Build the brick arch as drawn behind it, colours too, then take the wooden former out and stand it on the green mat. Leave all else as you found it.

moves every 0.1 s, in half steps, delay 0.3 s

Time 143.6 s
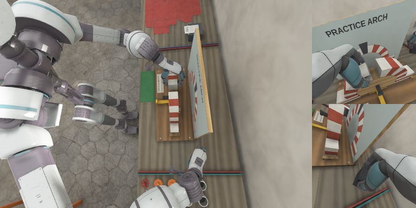C572 R525717239504600496559501581049t522521653i530590655m506590655e414622170 L502692342501595468400501498058t522485653i530406655m505406655e417700440

R432422554498508498500 L490472556502504500500t500499500
R436430558498512498500 L483492583504506502500
R446428564500516500500 L477508599504508502500
R464430573504524502500 L475518609504510502500
R481432581506532502500e530484513 L478522613504510500500
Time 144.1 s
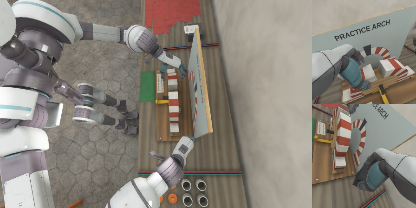C572 R510700251507600494565500576049t522521653i530590655m506590655e405617166 L501686349501595468400501499075t522490653i530395655m505395654e417697445

R495434588508538502500e553484522 L480522613504508500500
R501434592508540502500e567486530 L479522613504508500500
R503440592510542502500e577490538 L477526611504510502500
R503438594510544500500e585488545 L477522611504510500500
R501444596508540502500e596486557 L477522611504510500500
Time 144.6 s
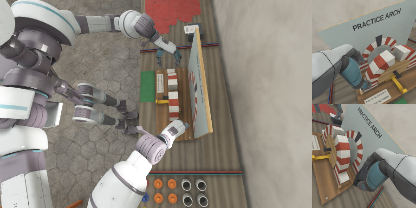C572 R502682270506600495581498559049t522521653i530590655m506590655e408613167 L495689376499596471400501507074t522490653i530395655m505395654e398688467

R499456600504536502500e604486569 L477522611504508500500
R499470606502530502500e611484583 L479520611504508500500
R502480612500526502500e615486596 L479522611504510500500
R500490614498522504500e613488607 L479526611504510500500
R500490612498520504500e606488613 L481522611504508500500
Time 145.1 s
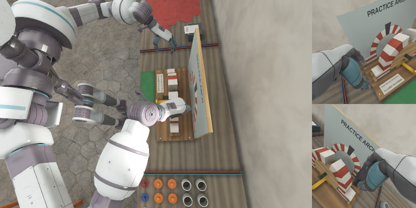C572 R502669294505600500596495526049t522521653i530590655m506590655e431611179 L489695404496597475401500515074t522490653i530395655m505395654e375672485

R497496604498518504500e590490611 L479520607504508500500
R497506590498516504500e575498602 L479520599504508498500
R498512566498510502500e550504578 L484514579504508498500
R499522540498506502500e532510551 L488514556504504500500
R500518516 L495504528
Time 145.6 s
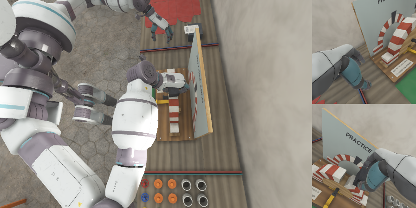C572 R503666322502600500600498506049t522521653i530590655m506590655e457608206 L484701432494598479403499524074t522490653i530395655m505395654e357657494

R500514504 L496502508
R500506498
hold
hold
hold
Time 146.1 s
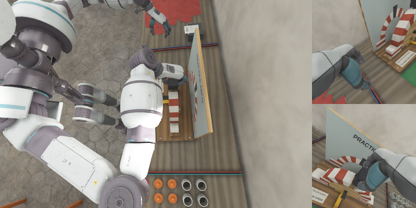C572 R502670332501600498600499501049t522521653i530590655m506590655e465610217 L481704445494598481404500527074t522490653i530395655m505395654e351656494

R500508500498502500500 L500500500500502500500
R502520500
R502538500496500500500
R502548500
R500548500e502522504
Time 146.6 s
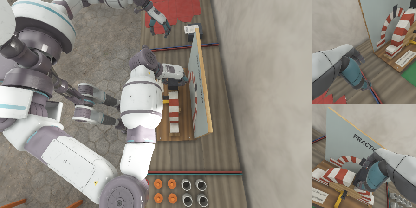C572 R502671332501600498600499500049t522521653i530590655m506590655e465611218 L481703445494598482404500528074t522490653i530395655m505395654e351656494

R498540500e500516502
R498528500e500512502
R500522500e500512502
R500514500e500508502
R500508500
